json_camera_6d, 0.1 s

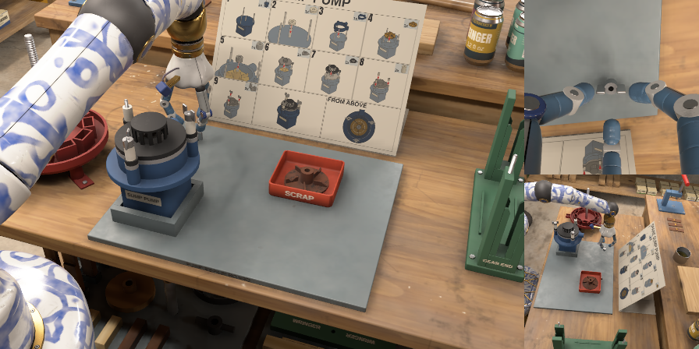R -138 -113 1219, -1 78 62, -56 -52 65, 38, tips 0 -27 147, 23 14 147, -24 14 147. Base. Camera 1530, 1 -79 -62
{"arm": {"position": [-0.138, -0.113, 1.219], "rotation": [-0.829, 0.343, -0.441, -0.559, -0.516, 0.649], "gripper": 0.038, "thumb": [0.000, -0.027, 0.147], "index": [0.023, 0.014, 0.147], "middle": [-0.024, 0.014, 0.147]}, "base": [0.000, 0.000, 0.000]}

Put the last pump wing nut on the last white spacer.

{"arm": {"position": [-0.139, -0.105, 1.225], "rotation": [-0.816, 0.361, -0.451, -0.578, -0.509, 0.638], "gripper": 0.039, "thumb": [0.000, -0.027, 0.147], "index": [0.024, 0.014, 0.147], "middle": [-0.024, 0.013, 0.146]}, "base": [0.000, 0.000, 0.000]}
